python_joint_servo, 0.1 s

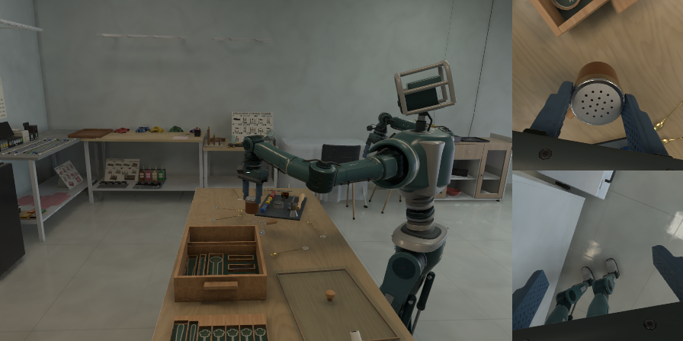R joints 103 89 -85 120 -82 92 -136, 372 -376 1164, 21 11 -97, -19 -97 -15, 110. L joints 81 75 -69 82 -94 102 95, 444 509 1123, 1 -1 -100, 100 -3 1, 51. Torso joints 501. Base. Camera -416 1499 1577, 63 -74 -25, -76 -65 2
right.servo_j([1.796, 1.552, -1.483, 2.099, -1.425, 1.599, -2.372])
right.gripper.move(0.110)
left.servo_j([1.421, 1.307, -1.203, 1.437, -1.636, 1.777, 1.659])
left.gripper.move(0.051)
torso.move(0.501)
base.move(0.000, 0.000, 0.000)

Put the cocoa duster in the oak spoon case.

left.servo_j([1.414, 1.348, -1.191, 1.311, -1.658, 1.771, 1.614])
left.gripper.move(0.043)
